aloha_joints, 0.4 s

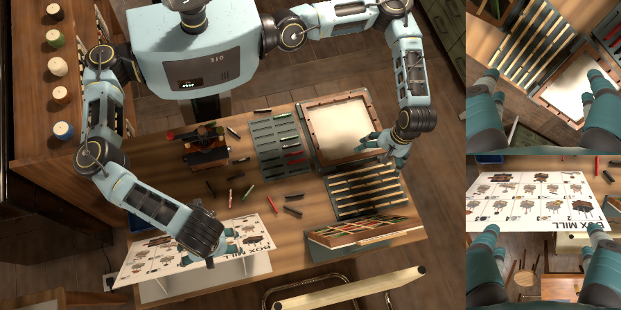R joints 96 13 -71 58 -96 110 136, 564 -82 346, 0 0 -100, 0 100 0, 112, tips 19 -66 131, 19 66 131, -19 66 131, -19 -66 131. L joints 35 95 -43 105 97 -78 51, 396 461 179, 4 -9 -100, -76 -65 2, 112, tips 19 66 131, 19 -66 131, -19 -66 131, -19 66 131. Torso joints 750. Base. Camera 686 -37 1232, -35 6 -93, 23 97 -2
[0.612, 1.663, -0.754, 1.834, 1.686, -1.355, 0.892, 1.00, 0.019, 0.066, 0.131, 0.019, -0.066, 0.131, -0.019, -0.066, 0.131, -0.019, 0.066, 0.131, 1.674, 0.220, -1.245, 1.019, -1.670, 1.919, 2.370, 1.00, 0.019, -0.066, 0.131, 0.019, 0.066, 0.131, -0.019, 0.066, 0.131, -0.019, -0.066, 0.131, 0.750, 0.000, 0.000, 0.000]

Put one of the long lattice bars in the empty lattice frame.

[0.780, 1.499, -1.072, 1.767, 1.484, -1.281, 0.387, 1.00, 0.019, 0.066, 0.131, 0.019, -0.066, 0.131, -0.019, -0.066, 0.131, -0.019, 0.066, 0.131, 1.663, 0.220, -1.232, 1.026, -1.683, 1.924, 2.372, 1.00, 0.019, -0.066, 0.131, 0.019, 0.066, 0.131, -0.019, 0.066, 0.131, -0.019, -0.066, 0.131, 0.752, 0.000, 0.000, 0.000]
